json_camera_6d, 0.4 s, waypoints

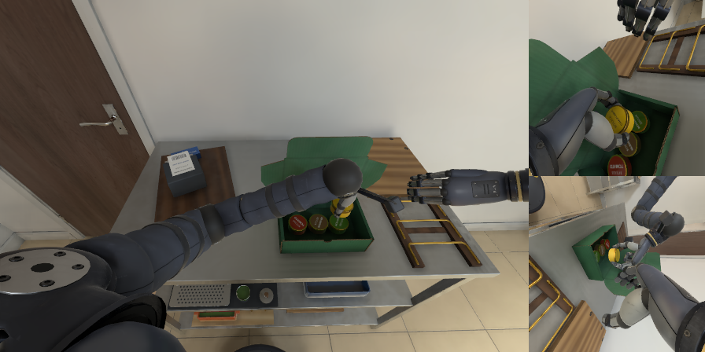R 409 45 538, -7 5 100, -99 8 -8, 68, tips 15 5 124, 21 88 125, 4 88 125, -12 89 122, -28 91 109. L 216 83 602, -1 69 72, -57 59 -57, 49, tips 15 -16 124, 24 -79 125, 6 -80 125, -10 -43 56, -22 -42 51. Base. Head 26 46. Camera 609, 0 -70 -72
{"right": {"position": [0.409, 0.045, 0.538], "rotation": [0.082, 0.996, -0.039, -0.994, 0.078, -0.078], "gripper": 0.068, "thumb": [0.015, 0.005, 0.124], "index": [0.021, 0.088, 0.125], "middle": [0.004, 0.088, 0.125], "ring": [-0.012, 0.089, 0.122], "little": [-0.028, 0.091, 0.109]}, "left": {"position": [0.216, 0.083, 0.602], "rotation": [0.819, 0.420, -0.392, -0.574, 0.586, -0.572], "gripper": 0.049, "thumb": [0.015, -0.016, 0.124], "index": [0.024, -0.079, 0.125], "middle": [0.006, -0.080, 0.125], "ring": [-0.010, -0.043, 0.056], "little": [-0.022, -0.042, 0.051]}, "base": [0.000, 0.000, 0.000], "head": [0.446, 0.799]}

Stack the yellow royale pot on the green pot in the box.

{"right": {"position": [0.408, 0.045, 0.537], "rotation": [0.082, 0.996, -0.039, -0.994, 0.079, -0.078], "gripper": 0.068, "thumb": [0.015, 0.006, 0.125], "index": [0.021, 0.088, 0.125], "middle": [0.004, 0.089, 0.125], "ring": [-0.013, 0.089, 0.122], "little": [-0.028, 0.090, 0.108]}, "left": {"position": [0.231, 0.086, 0.609], "rotation": [0.820, 0.412, -0.398, -0.573, 0.590, -0.569], "gripper": 0.034, "thumb": [0.017, -0.041, 0.118], "index": [0.023, -0.066, 0.123], "middle": [0.006, -0.065, 0.122], "ring": [-0.011, -0.042, 0.056], "little": [-0.022, -0.042, 0.051]}, "base": [0.000, 0.000, 0.001], "head": [0.446, 0.799]}
